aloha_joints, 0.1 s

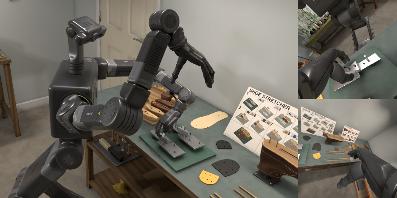R joints 129 48 -64 82 -94 115 -147, 423 -307 578, 0 0 -100, 100 0 0, 96, tips 15 -12 123, 21 106 124, 4 106 125, -13 107 122, -28 104 102. L joints 84 29 -94 80 121 -88 -101, 414 101 95, -2 1 -100, 87 50 -1, 45, tips 15 -17 125, 24 -77 126, 6 -77 125, -10 -40 66, -21 -39 59. Torso joints 301. Base. Camera 212 -1266 1022, 7 88 -47, 100 -5 6
[1.466, 0.499, -1.642, 1.394, 2.120, -1.542, -1.771, 0.47, 0.015, -0.017, 0.125, 0.024, -0.077, 0.126, 0.006, -0.077, 0.125, -0.010, -0.040, 0.066, -0.021, -0.039, 0.059, 2.247, 0.836, -1.122, 1.431, -1.640, 2.013, -2.564, 1.00, 0.015, -0.012, 0.123, 0.021, 0.106, 0.124, 0.004, 0.106, 0.125, -0.013, 0.107, 0.122, -0.028, 0.104, 0.102, 0.301, 0.000, 0.000, 0.000]

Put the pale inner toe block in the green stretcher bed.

[1.543, 0.567, -1.623, 1.459, 2.176, -1.592, -1.726, 0.47, 0.015, -0.017, 0.125, 0.023, -0.077, 0.126, 0.006, -0.077, 0.125, -0.010, -0.040, 0.066, -0.021, -0.040, 0.059, 2.242, 0.839, -1.121, 1.438, -1.639, 2.011, -2.560, 1.00, 0.015, -0.012, 0.123, 0.021, 0.106, 0.124, 0.004, 0.106, 0.125, -0.013, 0.107, 0.122, -0.028, 0.104, 0.102, 0.303, 0.000, 0.000, 0.000]
